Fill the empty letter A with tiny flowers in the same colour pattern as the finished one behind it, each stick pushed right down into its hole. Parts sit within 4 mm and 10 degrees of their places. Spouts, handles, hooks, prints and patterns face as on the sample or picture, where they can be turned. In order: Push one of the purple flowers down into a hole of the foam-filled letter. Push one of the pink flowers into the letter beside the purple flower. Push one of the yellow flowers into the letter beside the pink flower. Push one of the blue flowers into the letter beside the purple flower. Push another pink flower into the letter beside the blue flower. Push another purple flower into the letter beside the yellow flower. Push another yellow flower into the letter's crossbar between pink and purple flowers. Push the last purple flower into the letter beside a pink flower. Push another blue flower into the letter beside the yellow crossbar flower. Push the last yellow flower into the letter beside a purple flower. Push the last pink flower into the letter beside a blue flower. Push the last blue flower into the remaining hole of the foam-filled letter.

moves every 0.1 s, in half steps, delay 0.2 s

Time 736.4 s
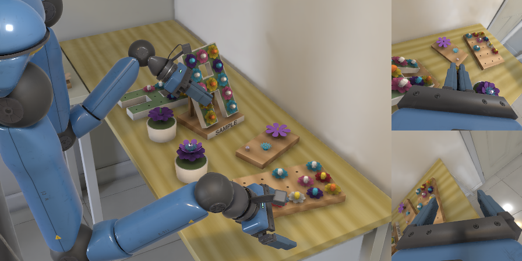C533 R544699458570565530504538408094e431695441 L500686574580559484481499402009e399696544

L423486579501488503500
L427488584501486503500
L437496590501482503500
L446510594501478503500
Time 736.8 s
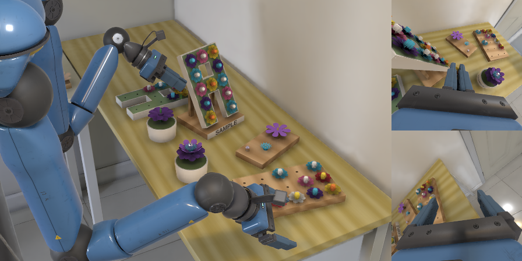C533 R544699458570565530504538408094e431695441 L483682591580560491489499401009e401696544

L460524591499472502500
L475538586500468500500
L487548581501466498500
L491554575502464497500
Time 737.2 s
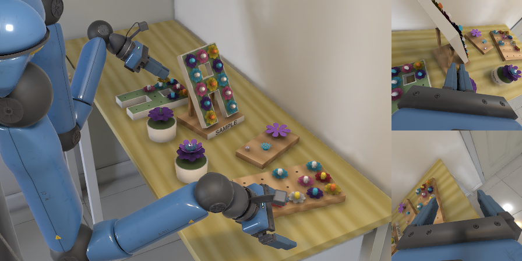C533 R544699459570565530504538408094e431695441 L472686610579561505508499400009e403696546

L491550567504466498500
L485540562503472499500
L479526553501478498500
L475516544501482498500
